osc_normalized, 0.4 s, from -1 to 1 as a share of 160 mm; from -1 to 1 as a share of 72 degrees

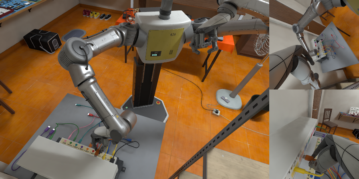R 604 -457 176, 38 -22 -90, -55 -83 -3, 3, tips 16 37 134, 17 62 135, 7 49 67, -11 47 60. L 441 31 568, 51 1 -86, 12 99 8, 17, tips 16 -28 123, 17 -74 124, 7 -47 80, -11 -44 71. Base. Camera 879 -369 923, -63 17 -76, 21 98 4

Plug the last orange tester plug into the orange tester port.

[0.010, -0.020, -0.001, 0.000, 0.000, 0.000, 1.00, 0.000, 0.000, 0.000, 0.000, 0.000, 0.000, 0.000, 0.000, 0.000, 0.000, 0.000, 0.000, 0.000, 0.000, 0.000, 0.000, 0.000, 0.000, 0.68, 0.000, 0.000, 0.000, 0.000, 0.000, 0.000, 0.000, 0.000, 0.000, 0.000, 0.000, 0.000, 0.000, 0.000, 0.000]
